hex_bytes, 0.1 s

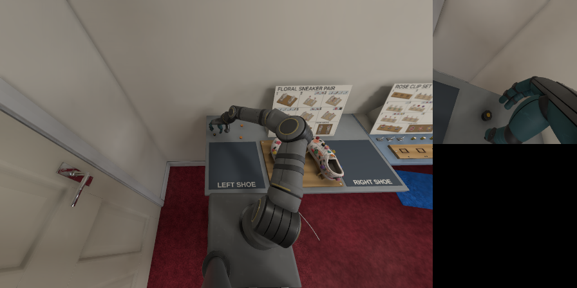R 0 687 561, 0 100 0, -88 0 48, 42, tips 12 12 105, 20 67 105, 5 66 105. Base. Head 0 56. Camera 1536, 0 83 56, 100 0 0

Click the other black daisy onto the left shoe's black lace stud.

80A8158407FF7FF87397180081A8008007E68008007DA800800800800800800
